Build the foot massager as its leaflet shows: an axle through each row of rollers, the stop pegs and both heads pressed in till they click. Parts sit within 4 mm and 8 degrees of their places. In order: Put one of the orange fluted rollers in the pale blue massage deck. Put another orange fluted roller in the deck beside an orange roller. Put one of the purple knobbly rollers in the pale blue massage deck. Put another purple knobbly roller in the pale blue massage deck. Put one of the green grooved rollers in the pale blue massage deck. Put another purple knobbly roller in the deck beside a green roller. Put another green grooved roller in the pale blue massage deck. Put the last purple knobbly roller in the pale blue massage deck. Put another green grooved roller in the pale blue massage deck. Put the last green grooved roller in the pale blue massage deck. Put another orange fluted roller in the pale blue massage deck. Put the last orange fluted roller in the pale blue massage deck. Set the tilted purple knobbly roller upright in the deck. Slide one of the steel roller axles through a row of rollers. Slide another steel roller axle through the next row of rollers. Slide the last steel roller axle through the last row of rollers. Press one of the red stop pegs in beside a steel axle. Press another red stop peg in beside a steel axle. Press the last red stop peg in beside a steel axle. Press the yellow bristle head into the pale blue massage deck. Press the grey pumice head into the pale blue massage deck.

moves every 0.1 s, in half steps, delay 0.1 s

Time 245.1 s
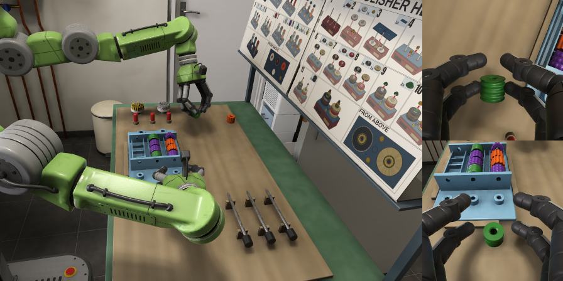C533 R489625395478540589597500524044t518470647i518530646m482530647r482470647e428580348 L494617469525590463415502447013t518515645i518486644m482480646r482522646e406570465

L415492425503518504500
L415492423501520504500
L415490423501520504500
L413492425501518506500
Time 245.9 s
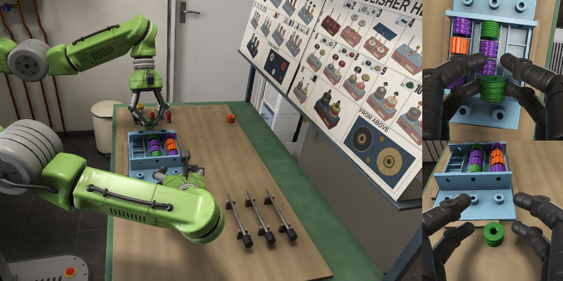C533 R489625395478540589597500524044t518470647i518530646m482530647r482470647e428580348 L460615439513592464405502469013t518515645i518486644m482480646r482522646e379581451

L468542472501514504500
L489536491
L498514498498504502500
Re492538501 Le514540502
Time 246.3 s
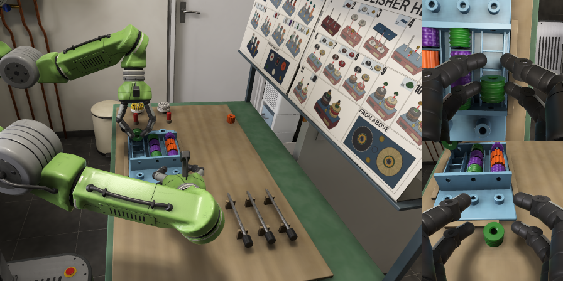C533 R489625395478541589597500524044t518470647i518530646m482530647r482470647e428580348 L456621435510593464403500475013t518515645i518486644m482480646r482522646e376584450

Le512540500
hold
hold
hold
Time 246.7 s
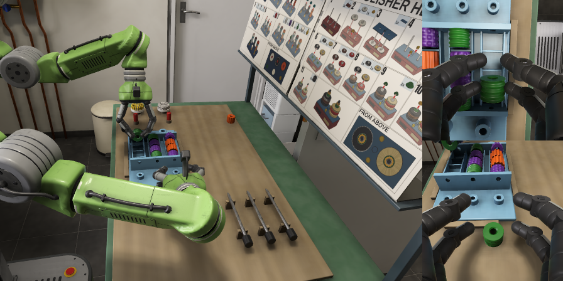C533 R489625395478541589597500524044t518470647i518530646m482530647r482470647e427585348 L456621435509593463403500476013t518515645i518486644m482480646r482522646e377584450

hold
R498500502 L498500502
R499500504
L498500502
hold
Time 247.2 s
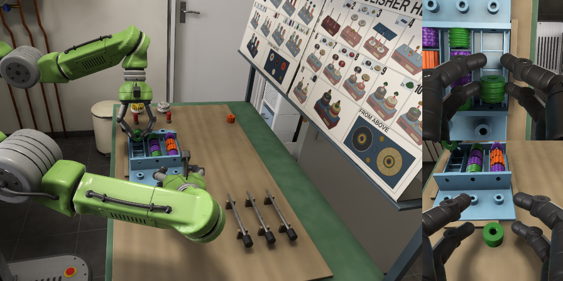C533 R489625396478541589597500524044t518470647i518530646m482530647r482470647e427585348 L456621436509593463403500476013t518515645i518486644m482480646r482522646e377584450

hold
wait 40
R496508503t500501500i500499500m500498500r500501500 L498508500496500499500m500507498
R496518503m500499500 L498518500489500495500t500501500i500499500m500506498r500494498
R495528505 L496528503485500496500i500498500m500505498
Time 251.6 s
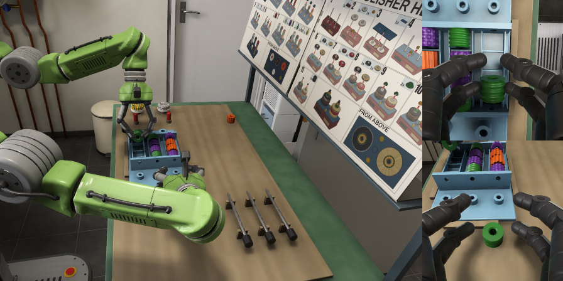C533 R489627396478540589597500524043t518471647i518529646m482529647r482471647e427586348 L456623436510591460403500476013t518515645i518486644m482480646r482522646e376585450

R497532506 L497530504487500496500i500498500
R497532508 L497526504492500497500t500501501i500498501r500495499
R497526506t500503500i500498500m500497500r500503500 L498518500t500501500m500505499
R497520504t500508500i500492500m500491500r500508500 L498508500t500501500m500504499
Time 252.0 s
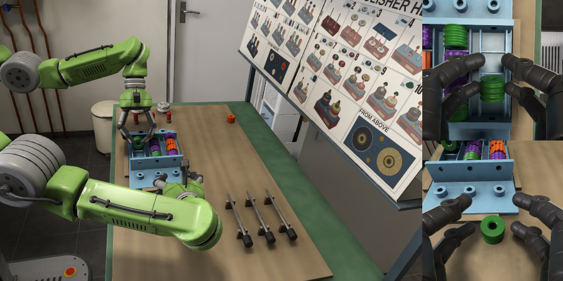C533 R489633397478540589597500525042t518471647i518529646m482529647r482471647e428588348 L456628436511588454403500476017t518516646i518484645m482479646r482522646e375588451

R496512503t500512500i500488500m500488500r500512500 L496502503
Rt500512500i500488500m500488500r500512500 L497500504
R498500500t500501499i500498499m500497499r500503499 L497500504502498500500
R498500500t500499499i500499499m500495498r500504498 L498502500510498503500
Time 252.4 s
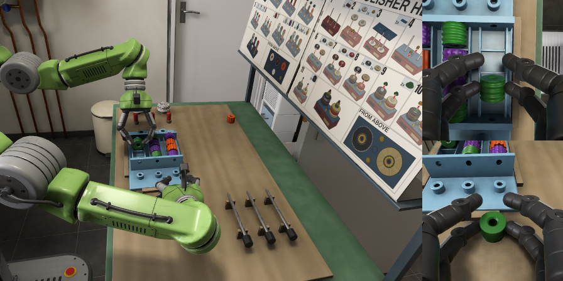C533 R489635398478540589597500524018t518484646i518517646m482522648r482478648e428589349 L456629437512588455403500476018t518517645i518483645m482479646r482522647e374588451

Ri500501499m500495497 L499506494517500506500r500496499
L501506492519500506500
L501504492517500504500
hold
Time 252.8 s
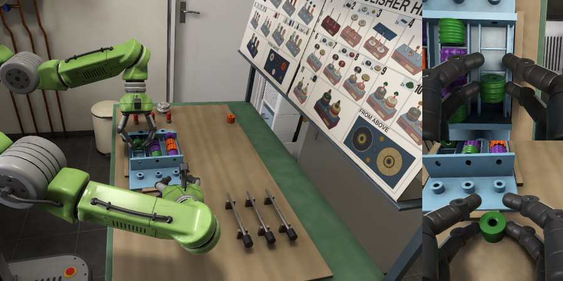C533 R489635398478541589597500524021t518481646i518518645m482521646r482478647e428589349 L456630436509594466403500475018t518517645i518483645m482479646r482522647e376588450

hold
hold
hold
hold
